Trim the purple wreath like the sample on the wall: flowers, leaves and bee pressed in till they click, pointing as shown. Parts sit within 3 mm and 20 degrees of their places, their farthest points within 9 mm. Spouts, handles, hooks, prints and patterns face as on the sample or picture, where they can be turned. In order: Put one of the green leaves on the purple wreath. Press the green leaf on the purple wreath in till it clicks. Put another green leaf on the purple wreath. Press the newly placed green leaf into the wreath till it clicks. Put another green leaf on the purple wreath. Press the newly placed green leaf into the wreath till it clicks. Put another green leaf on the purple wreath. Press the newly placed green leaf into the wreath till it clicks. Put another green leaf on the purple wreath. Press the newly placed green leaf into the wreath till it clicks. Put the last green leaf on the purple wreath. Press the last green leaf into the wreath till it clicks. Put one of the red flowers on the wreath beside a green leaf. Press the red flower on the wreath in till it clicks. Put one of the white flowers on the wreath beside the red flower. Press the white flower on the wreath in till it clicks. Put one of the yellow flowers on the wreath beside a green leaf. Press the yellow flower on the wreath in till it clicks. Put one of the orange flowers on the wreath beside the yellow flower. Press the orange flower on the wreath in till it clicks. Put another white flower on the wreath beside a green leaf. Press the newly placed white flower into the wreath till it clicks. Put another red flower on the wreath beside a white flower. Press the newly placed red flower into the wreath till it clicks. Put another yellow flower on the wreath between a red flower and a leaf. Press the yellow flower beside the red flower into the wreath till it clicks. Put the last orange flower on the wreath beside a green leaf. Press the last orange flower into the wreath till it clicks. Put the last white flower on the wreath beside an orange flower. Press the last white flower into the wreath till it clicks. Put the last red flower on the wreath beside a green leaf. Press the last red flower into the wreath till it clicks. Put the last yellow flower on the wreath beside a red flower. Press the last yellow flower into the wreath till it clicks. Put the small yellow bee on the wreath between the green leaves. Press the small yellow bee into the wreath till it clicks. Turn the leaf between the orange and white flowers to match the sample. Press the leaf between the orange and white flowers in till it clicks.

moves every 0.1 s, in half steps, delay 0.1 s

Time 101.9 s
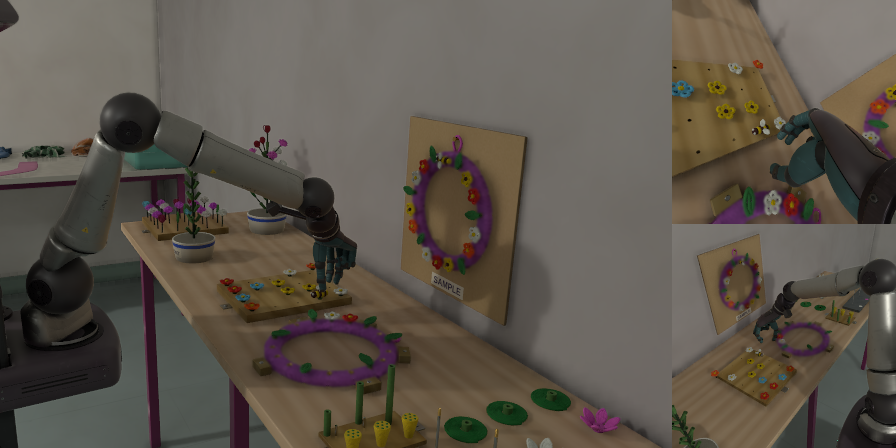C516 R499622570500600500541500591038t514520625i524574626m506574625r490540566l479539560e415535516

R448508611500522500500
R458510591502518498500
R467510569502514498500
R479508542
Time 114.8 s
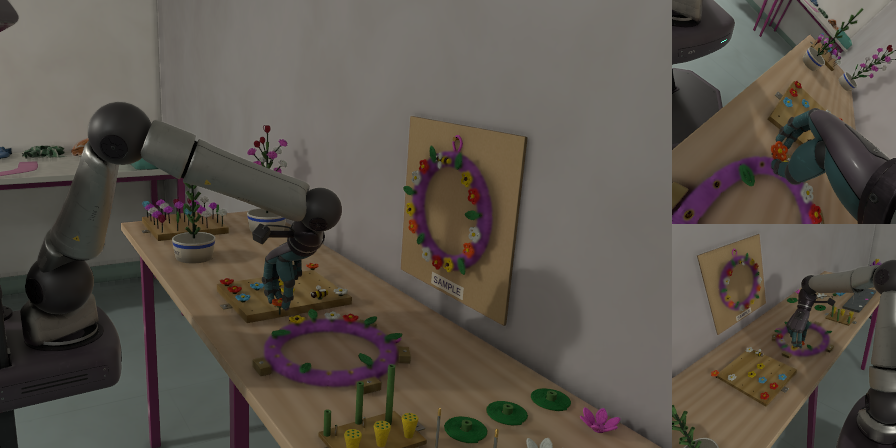C516 R478622539500600500443500582024t515527624i525566625m507565625r490542556l478542551e415537503

R506510486498486500500
hold
R498500500
hold
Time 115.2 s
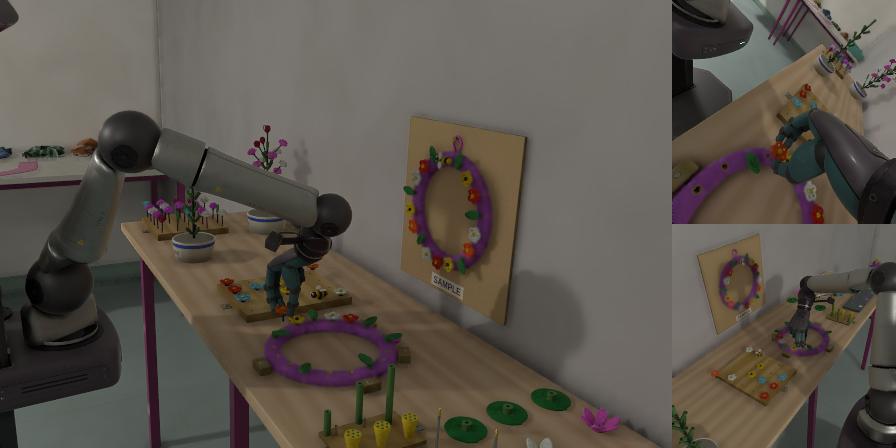C516 R479624536500600500436500577024t515527624i525566625m507565625r490543556l478542551e419540502

hold
R498498500
hold
R498504500
R498514502
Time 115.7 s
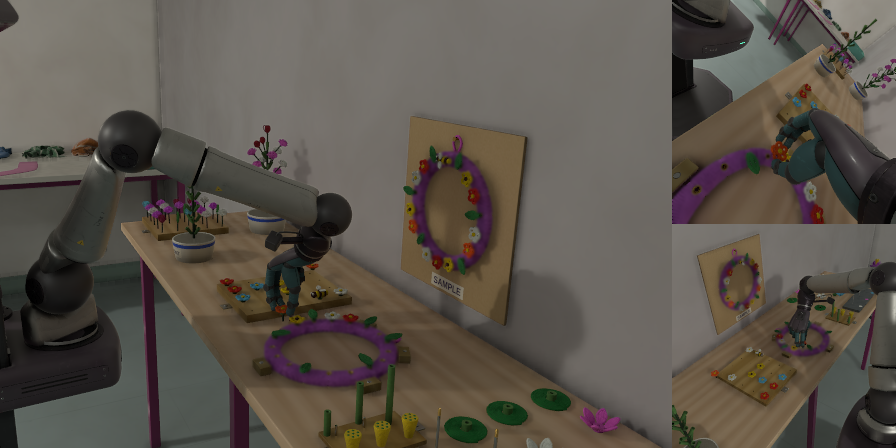C516 R479624537500600500436500577024t515527624i525566625m507565625r490543556l478542551e419540502

R498522502
R500524502
R500524500
R498522500
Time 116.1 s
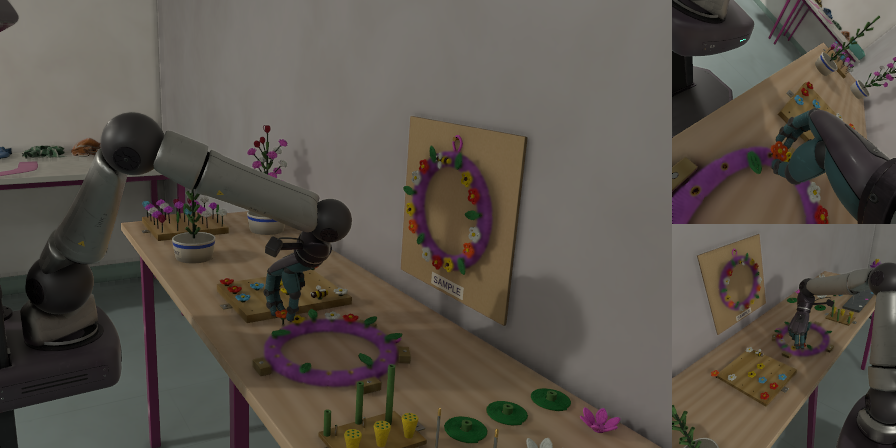C516 R479626537500600500436500577024t515527624i525566625m507565625r490543556l478542551e420541501

R498516500
R498510500
hold
hold
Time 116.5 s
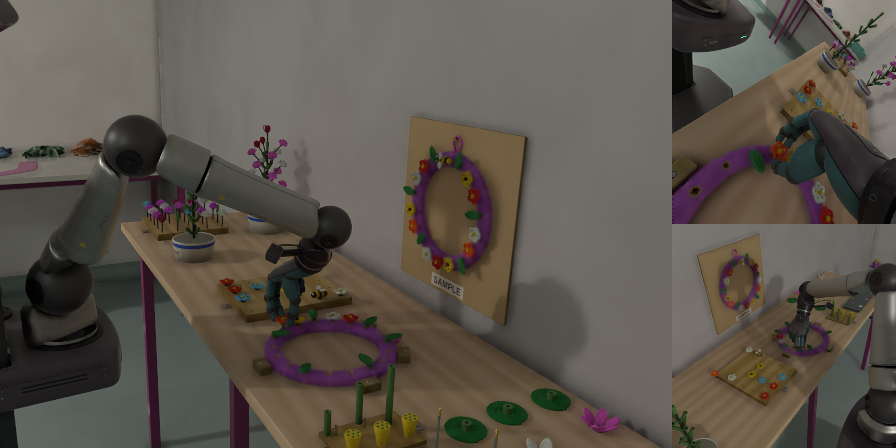C516 R479630537500600500436500577024t515527624i525566625m507565625r490543556l478542551e422542501

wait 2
R498504498
R498510498t502513497i498492498m499495498
R498512498t501505499i499497499m500498499
R498510500t500499500i500501500m500501500
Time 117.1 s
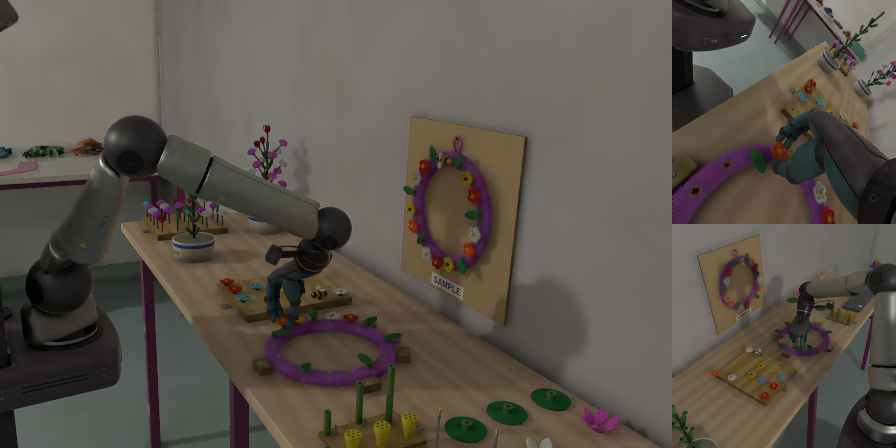C516 R479630537500600500436500577024t515527624i524567625m506565625r490543556l478542551e422542501

R498506500t500497500i501503500m501503500
Rt500495500i501505500m500505500
R498496500t500495500i500506500m500506500r500500503l501498502
R498490500t500497500i499503500r500499504l501497503
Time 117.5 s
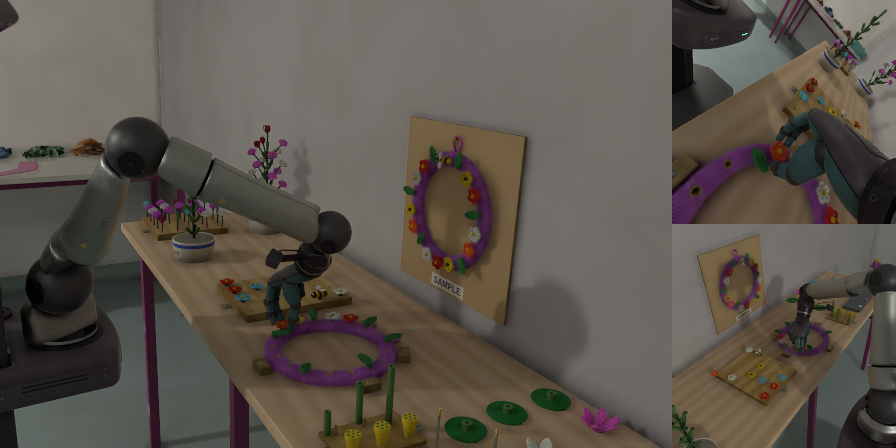C516 R479632537500600500436500577029t515524625i525569625m507567625r490543556l478542551e422543501

R498480500r500498507l500498505
R496474502r500499504
R484476514r500501503l500500502
R471482525r500500502l500500502
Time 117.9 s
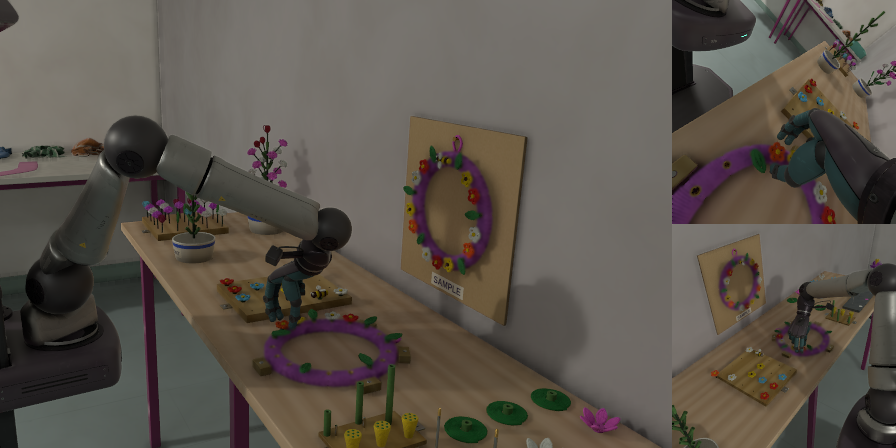C516 R479630537500600500436500577037t515521625i524573625m507573625r490541562l478539556e422542501

R469492529
R474502525r500500502
R484512516r500500502l501500502
R492522508
